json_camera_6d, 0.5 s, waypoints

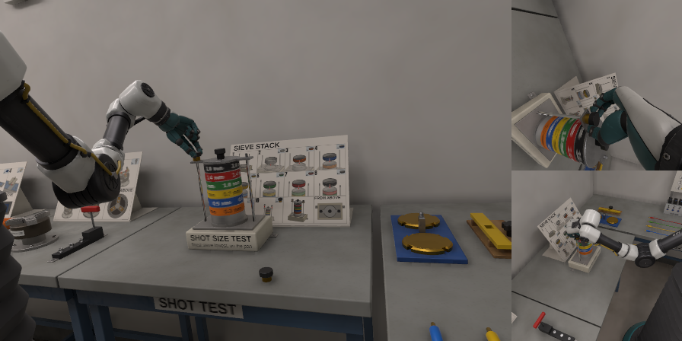R -180 -51 987, 64 77 6, 13 -18 97, 22, tips 15 28 124, 25 66 125, 7 65 125, -10 42 56, -22 42 51. Base. Camera 367, -11 -98 -17
{"arm": {"position": [-0.180, -0.051, 0.987], "rotation": [-0.760, 0.613, 0.215, 0.130, -0.181, 0.975], "gripper": 0.022, "thumb": [0.015, 0.028, 0.124], "index": [0.025, 0.066, 0.125], "middle": [0.007, 0.065, 0.125], "ring": [-0.010, 0.042, 0.056], "little": [-0.022, 0.042, 0.051]}, "base": [0.000, 0.000, 0.000]}

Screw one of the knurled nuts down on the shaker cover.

{"arm": {"position": [-0.180, -0.052, 0.990], "rotation": [-0.476, 0.502, 0.722, 0.752, -0.194, 0.630], "gripper": 0.008, "thumb": [0.018, 0.044, 0.119], "index": [0.023, 0.058, 0.123], "middle": [0.006, 0.058, 0.122], "ring": [-0.010, 0.042, 0.056], "little": [-0.022, 0.042, 0.051]}, "base": [0.000, 0.000, 0.000]}
